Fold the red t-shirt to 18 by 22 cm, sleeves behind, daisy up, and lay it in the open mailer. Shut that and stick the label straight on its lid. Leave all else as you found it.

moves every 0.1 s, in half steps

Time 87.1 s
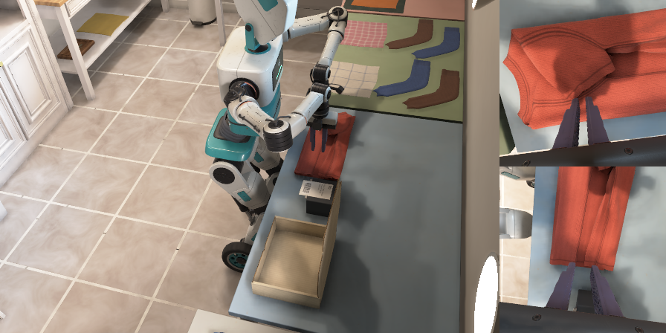C544 R544834613500600500596500471028e505760549 L552859682500600500472500404012e576771750

L496492500
L496494502
L498494502
L498490498
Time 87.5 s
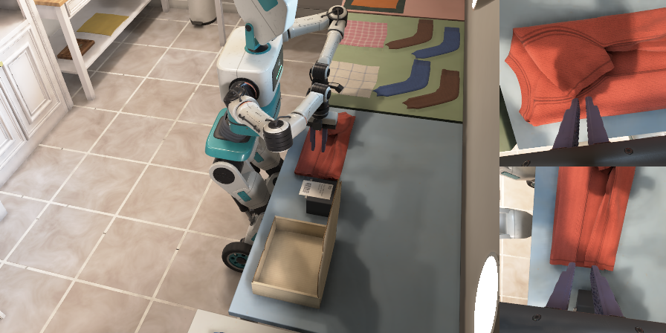C544 R544834613500600500596500471028e505760549 L552858682500600500472500404012e575770750

L498484496
L500480496
L500474494
L500466492
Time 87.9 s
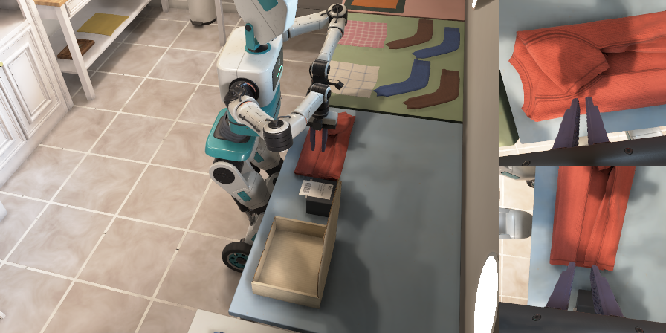C544 R544834613500600500596500471028e505760549 L552854681500600500472500404012e575768750

L499458490
L499452488e498468492
L499450490e498468494
L499452490e496470494
